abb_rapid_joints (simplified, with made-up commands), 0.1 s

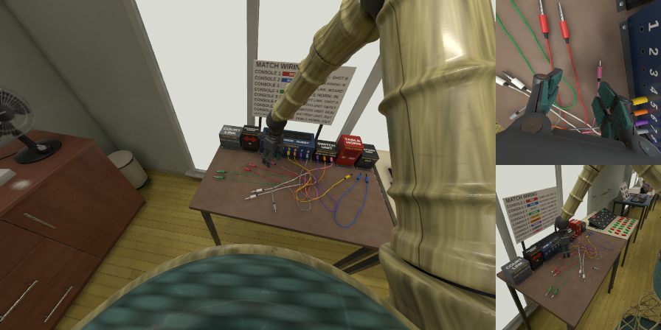R joints 131 -2 15 103 -21 -31 -15, 728 -82 85, -1 -1 -100, 70 -71 0, 64. Torso joints 630. Base. Camera 129 4 697, 67 4 -74, 6 -100 0
MoveAbsJ [131.2,-1.6,14.7,103.0,-20.8,-31.4,-15.4], v10, fine, tool0;
g_MoveTo 64.3;
Set_torso [629.8];
Set_base [0.0,0.0,0.0];

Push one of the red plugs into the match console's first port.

MoveAbsJ [130.2,-4.2,18.7,102.0,-22.8,-31.8,-18.9], v400, fine, tool0;
